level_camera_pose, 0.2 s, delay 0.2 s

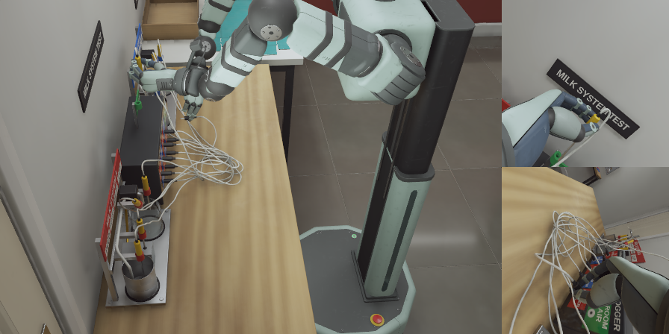R -170 939 1227, -34 94 -2, 6 0 -100, 0, tips 10 30 104, 14 48 105, 6 37 56, -8 32 50. L -263 677 1091, -59 0 80, 80 -5 59, 7, tips 12 -28 104, 19 -48 106, 6 -48 105, -9 -36 47. Base. Camera 1039, 1 68 73, 100 -1 0
R457735557466594498506500400000t500500500i500500500m500500500r500500500 L434669523441500580580495559007t500500500i500500500m500500500r500500500 B500500500

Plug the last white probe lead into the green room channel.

R449735556465594503494501400000t504519492i504482492 L430674523441502580580497560000t502481493i498511496m499508496
